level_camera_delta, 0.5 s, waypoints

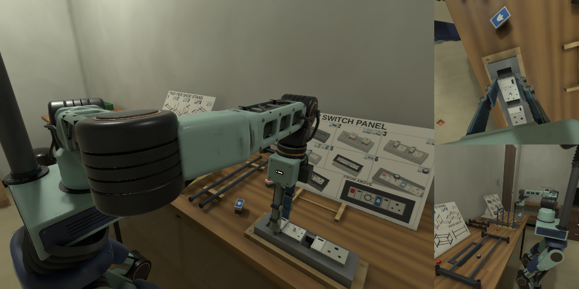R 168 374 440, -1 100 -1, 66 1 75, 44. Base. Camera 445, 0 36 93, 100 -1 0

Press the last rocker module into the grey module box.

R500514500500500500489 B500500500
